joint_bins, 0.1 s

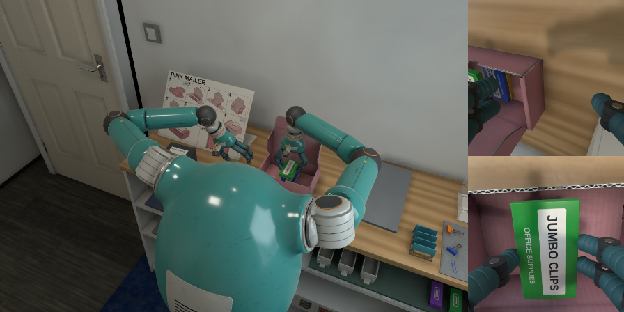R joints 83 26 -66 80 78 -93 -23, 478 -8 905, -1 -1 -100, -1 100 -1, 49, tips 0 -32 145, 12 34 146, -12 34 147. L joints 51 75 -44 129 81 -64 -27, 392 173 947, 24 -41 -88, 7 91 -41, 85, tips 0 51 146, 12 -51 146, -12 -51 147. Torso joints 486. Base. Camera -584 -287 1890, 68 33 -65, 43 -90 -1

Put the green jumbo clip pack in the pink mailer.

125 127 127 125 125 132 125 70 128 128 128 128 128 128 128 128 128 128 128 128 128 128 128 128 173 128 128 128 128 128 128 128 128 128 128 128 128 128
